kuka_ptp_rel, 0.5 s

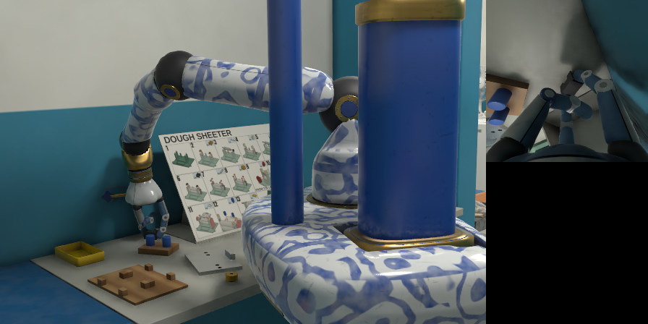R joints -67 74 -47 69 46 52 52, 522 369 18, 14 -9 -99, 83 -54 17, 33, tips 0 29 103, 19 9 151, -20 10 151. Torso joints 590. Base. Camera -886 366 407, 97 -17 -15, -18 -98 -3

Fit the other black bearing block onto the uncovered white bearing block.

PTP_REL {A1 -8.27, A2 -9.87, A3 -0.98, A4 20.75, A5 2.26, A6 -6.77, A7 -6.83}
GRIP(17.7)
